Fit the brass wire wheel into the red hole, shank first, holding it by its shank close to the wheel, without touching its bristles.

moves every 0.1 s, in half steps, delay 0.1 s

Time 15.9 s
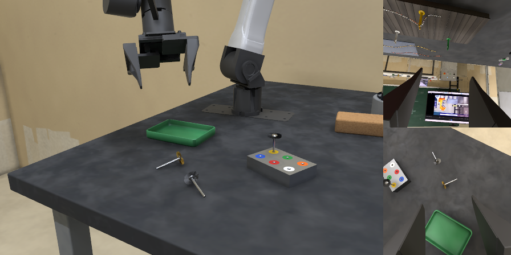C519 R488535398514583445401510491075 L635535335465569437583492446075

hold
R497498497502496507500
R493496493502488518500
R491498489505478530500
R490504485510466539500
R490508479513452551500
R487512473516442559500
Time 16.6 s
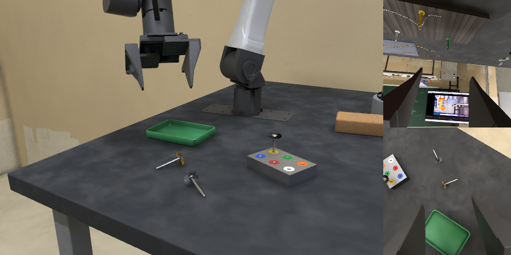C519 R489536397512585449402502480075 L635535335465569437583492446075

R485514472517434566500
R485518472519428570500
R485520472520424572500
R484520474522422573460
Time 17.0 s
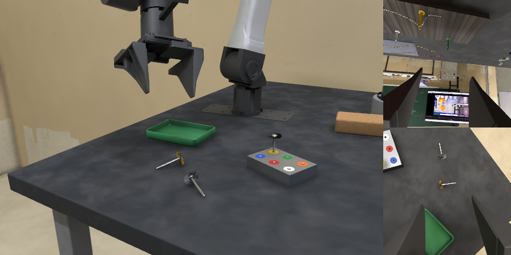C519 R490538394504591458414481452075 L635535335465569437583492446075

R484522471523420572460
R482522469524420570471
R482524469526420569500
R481524468526420569500
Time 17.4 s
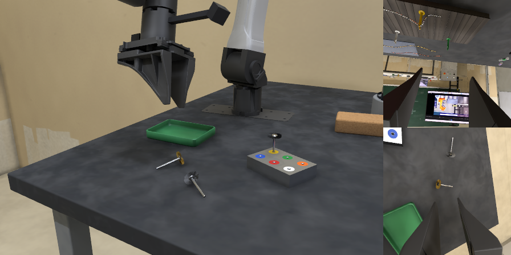C519 R492542390493594466444468423032 L635535335465569437583492446075

R481524471527420567500
R481524471529420566500
R479522472530420564500
R478522471530420564500
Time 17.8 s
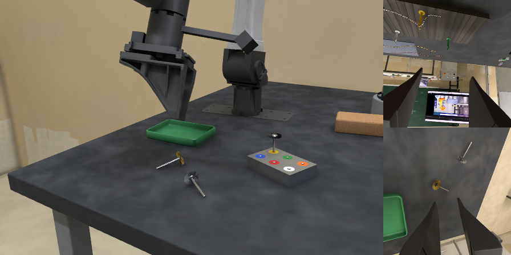C519 R493546387480594473484470406032 L635535335465569437583492446075

R478518471531422563500
R477514472533426561500
R477510475531434557500
R475506479527442550500
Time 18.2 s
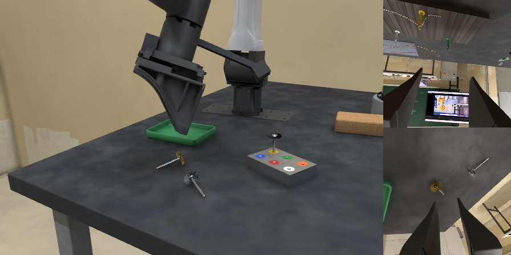C519 R494550384467592477523484404032 L635535335465569437583492446075

R475502482522454543500
R475498482515466534500
R478498485512476525500
R481496485
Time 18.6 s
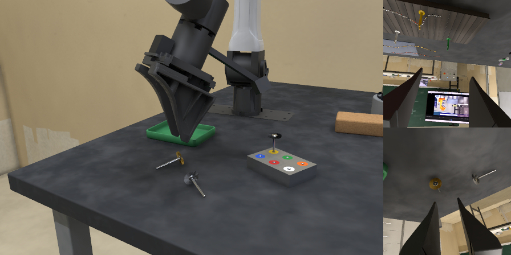C519 R492552383458588478541498409032 L635535335465569437583492446075

hold
hold
hold
hold
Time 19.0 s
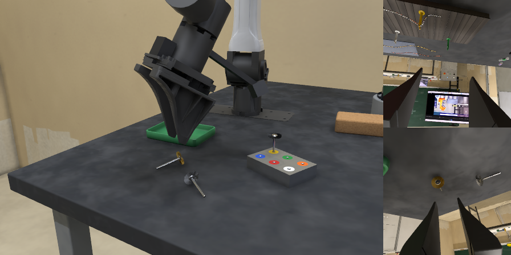C519 R492552384456587480544501410032 L635535335465569437583492446075

R490496485497498506500
R490514490497500500500
R487536496497504494500
R482550502500506492500
R482564510503508491500
R485566519507508490500
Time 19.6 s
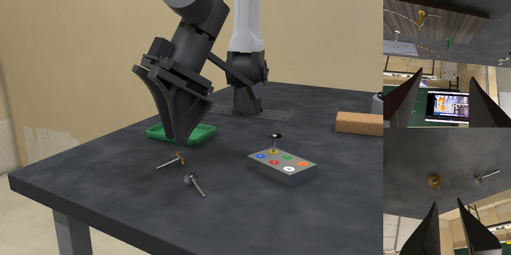C519 R490554383456587479542499409032 L635535335465569437583492446075

R489558517505506491500
R493544510
R493534507503502494500
hold
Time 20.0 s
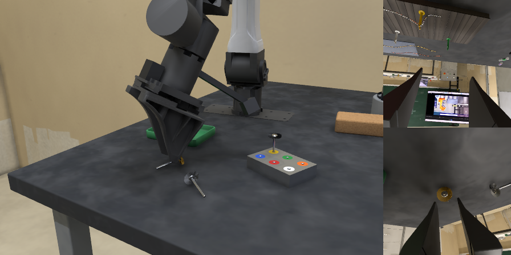C519 R488561386458589484538501408032 L635535335465569437583492446075

hold
hold
hold
R499508501500500500500
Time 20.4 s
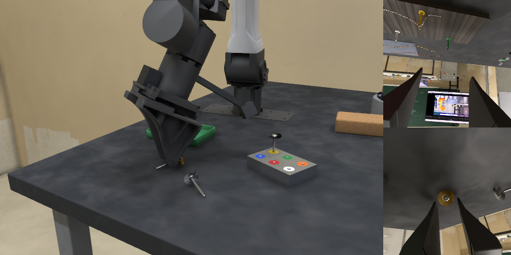C519 R488562386458590484538501407032 L635535335465569437583492446075

R499502499500500500493
R499500499
hold
R499500499500500500493
hold
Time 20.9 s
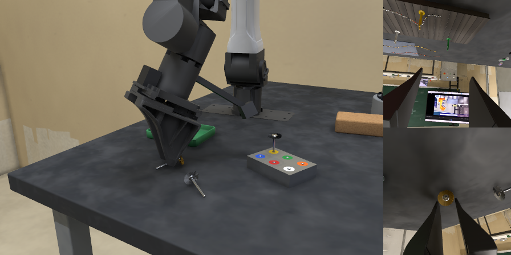C519 R488562386458589484538501407018 L635535335465569437583492446075

R499500499500500500493
hold
R499500499500500500496
hold
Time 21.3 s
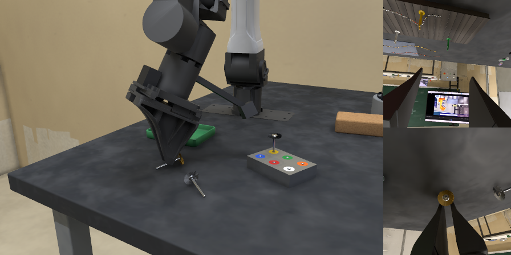C519 R488562386458589484538501407005 L635535335465569437583492446075

R497500500500500500497
hold
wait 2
R499500499
R499500499500500500504
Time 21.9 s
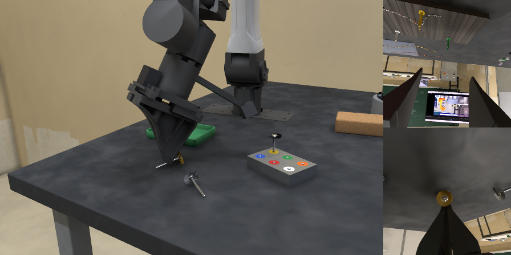C519 R488562386458589484538501407001 L635535335465569437583492446075

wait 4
R501482501492502500490
R504462501483506498500
R511436494470512488500
R519412488460520476500
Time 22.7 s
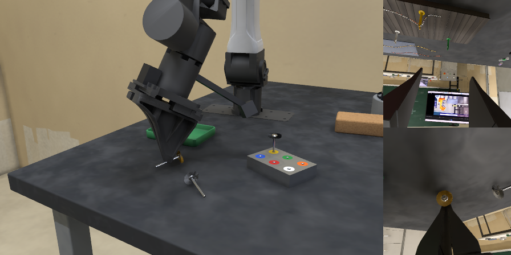C519 R488559385458589481537497407002 L635535335465569437584492446075

R539404485452526457500
R563406480453528439500
R588410474454526423500
R608414467460524412500
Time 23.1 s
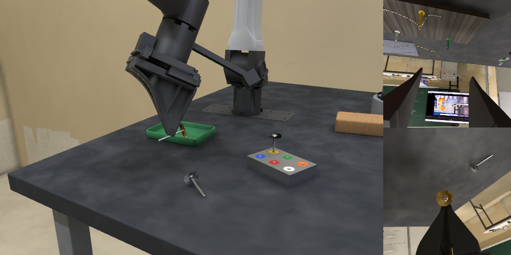C519 R492548383471590467524473407001 L635535335465569437583492446075

R622434467472522402500
R628456470486520393500
R628468473499520388500
R622478473510520388500
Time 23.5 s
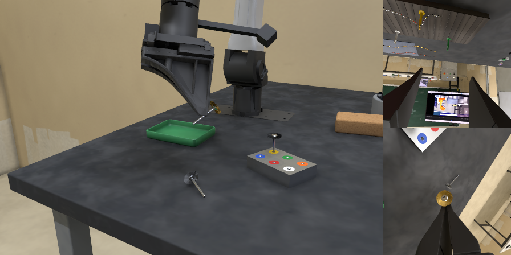C519 R506541379504590457503457410001 L635535335465569437583492446075

R613482477517522389500
R600478479523524395500
R584478481526526400500
R567480481529528406500
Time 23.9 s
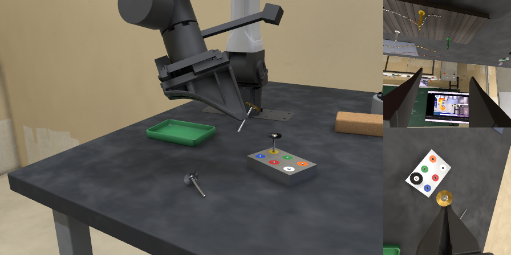C519 R519542377540584465479471407001 L635535335465569437583492446075

R552484483529528417500
R538488486526526429500
R527488487521520446500
R517488488516516460500
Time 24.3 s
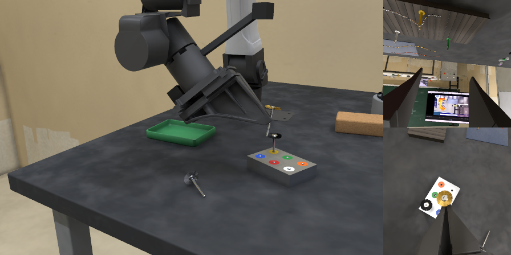C519 R526543377563572470464493407001 L635535335465569437583492446075

hold
R504488490
hold
hold
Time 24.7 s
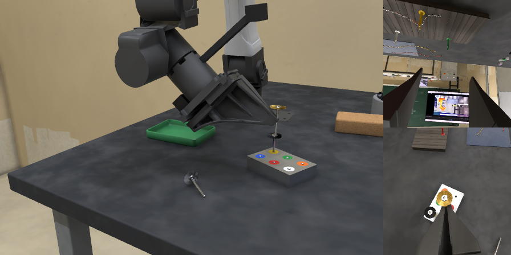C519 R527542376567568471461500408001 L635535335465569437583492446075

R498492490
hold
R497496492
R491514492504504498500
R487532493509504503500
R486544492513504501500
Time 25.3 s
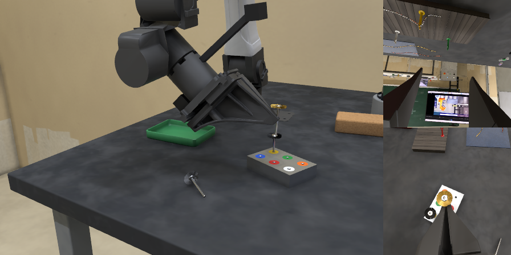C519 R527543376568568471460501408001 L635535335465569437583492446075

R487552493514506500500
R489554495516504498500
R490550496514504500500
R491542497513504498500
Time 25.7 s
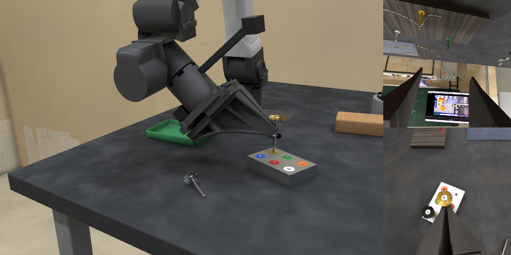C519 R527548376569568474459506409001 L635535335465569437583492446075

R493534499
R494526497
hold
hold
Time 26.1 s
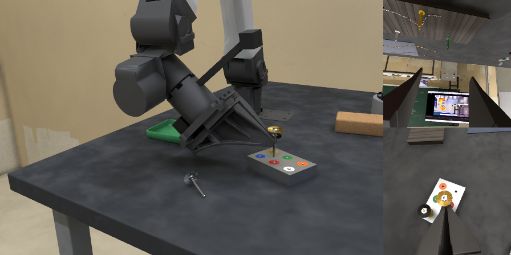C519 R526551375569568476459509409001 L635535335465569437583492446075

R494516500507502501500
hold
R496516502507502501500
hold
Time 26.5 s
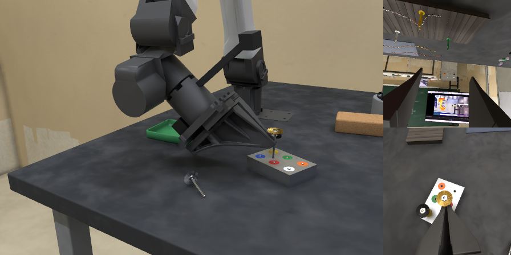C519 R526551375569568476459509409001 L635535335465569437583492446075

hold
R496516502506502500500
R499518501
R499522501507500498500
R500526503
R500522500503498497500
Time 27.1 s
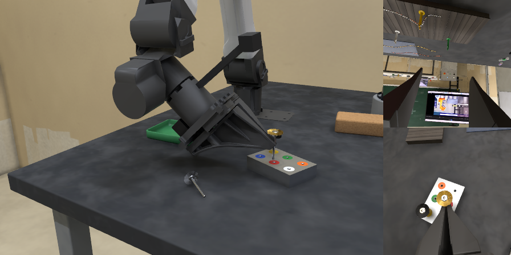C519 R526552375570568476459510409001 L635535335465569437583492446075

R500518497497498497500
R500518497493496499500
R500522497493494499500
R500526497
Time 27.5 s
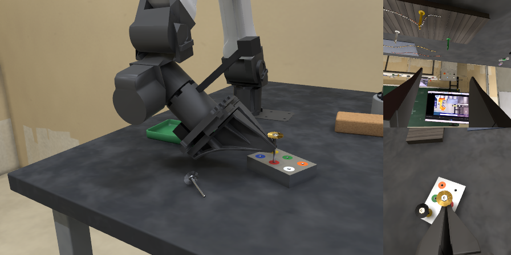C519 R527553375571567476459511409001 L635535335465569437583492446075

R501528499496494499500
R500524500
R500520500
hold
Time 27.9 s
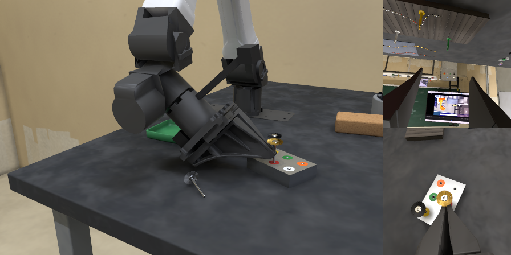C519 R527555375571566477461510409001 L635535335465569437583492446075

hold
R500510500499498499500
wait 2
R500504497
R498500496497500500528
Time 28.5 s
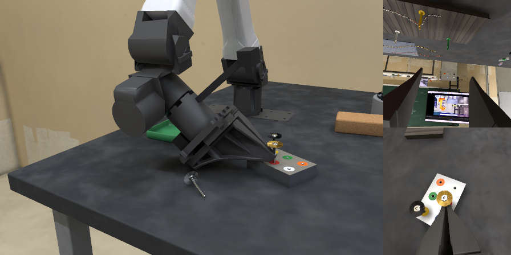C519 R527556375571566477461510408001 L635535335465569437583492446075

hold
hold
hold
R497500497
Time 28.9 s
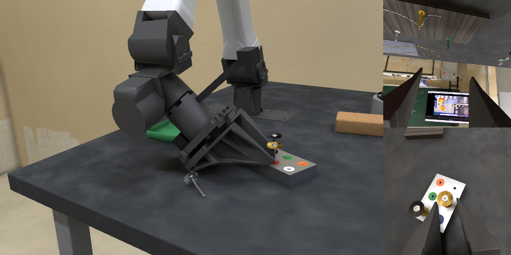C519 R527556375571566477461510408029 L635535335465569437583492446075

R491498497
R484496499500500500500
R476492505501500501500
R462486511503498503500
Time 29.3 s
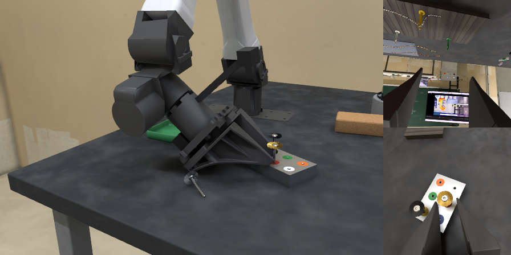C519 R526555375571566477461510408029 L635535335465569437583492446075

R449466515500498506500
R441444519499496507540
R436424524499496507540
R434406529497494506540
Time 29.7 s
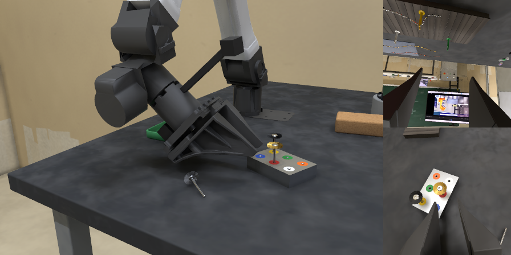C519 R518550376570567475459509409054 L635535335465569437583492446075

R436398533499494504520
R443396537
R457404536500492506500
R473416535500492506500
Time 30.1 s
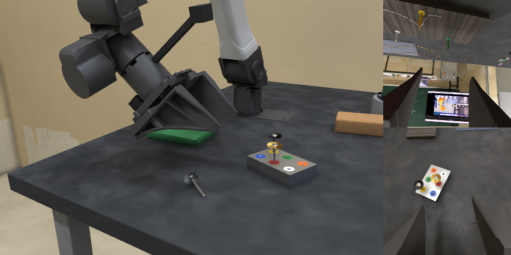C519 R508539377569567473459506409074 L635535335465569437583492446075

R487438529500492506500
R495456523
hold
hold
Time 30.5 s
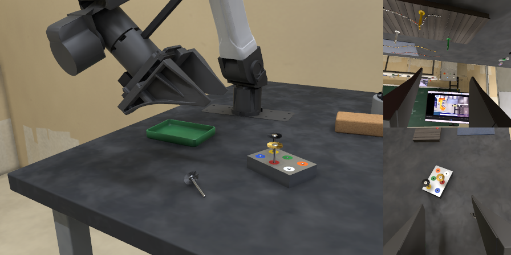C519 R507533380570568475461507408074 L635535335465569437583492446075

R496484510
R493484507496498507500
hold
hold
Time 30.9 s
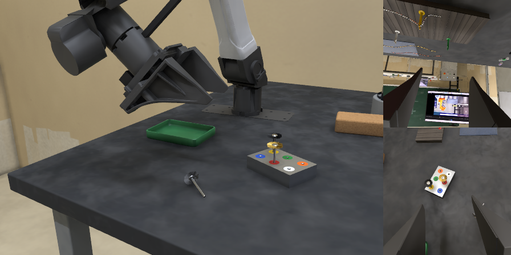C519 R508533380570567476461508408074 L635535335465569437583492446075

hold
hold
hold
hold
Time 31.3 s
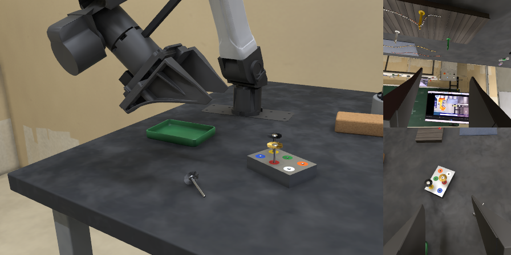C519 R507533380570567476461508408074 L635535335465569437583492446075

hold
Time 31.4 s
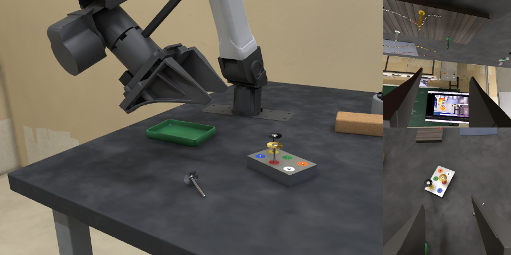C519 R507533380570567476461508408074 L635535335465569437583492446075

hold
hold
R494486506
done
